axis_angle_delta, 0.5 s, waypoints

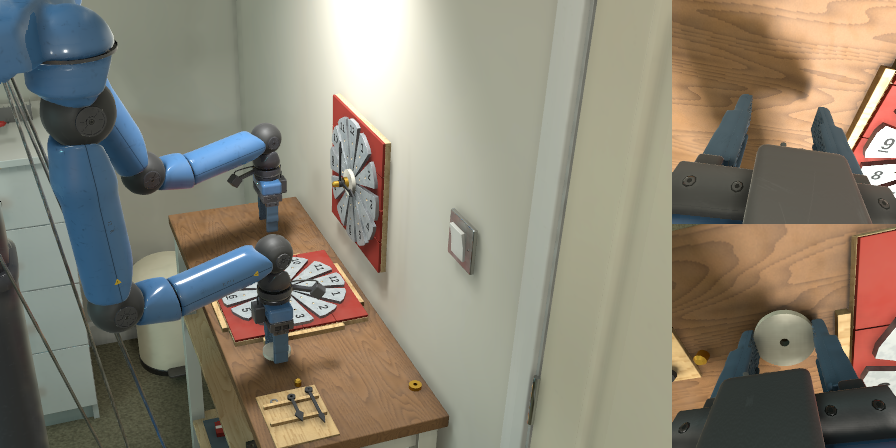R 409 -128 27, 0 0 -100, 0 100 0, 53. L 526 348 62, 0 0 -100, 0 -100 0, 59. Base. Camera 23 -1550 1106, 30 83 -47, 94 -33 1

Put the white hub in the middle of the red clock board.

right position: 2.9 7.9 5.7; gripper: 4.3
left position: 0.0 0.0 0.0; rotation: 0.26 -0.41 0.88 0.1
base: 0.0 0.0 0.0
